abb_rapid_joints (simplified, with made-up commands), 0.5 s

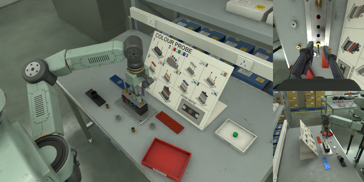R joints -72 109 77 109 68 95 50, 657 100 131, 0 0 -100, 100 -2 0, 28. Torso joints 588. Base. Camera 267 -413 820, 41 56 -72, 73 -67 -11
MoveAbsJ [-71.5,108.7,77.0,109.3,67.8,95.4,50.1], v10, fine, tool0;
g_MoveTo 27.8;
Set_torso [587.9];
Set_base [0.0,0.0,0.0];

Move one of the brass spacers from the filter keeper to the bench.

MoveAbsJ [-71.7,106.3,80.4,111.7,71.2,92.5,49.2], v80, fine, tool0;
Set_base [-0.2,0.0,0.0];
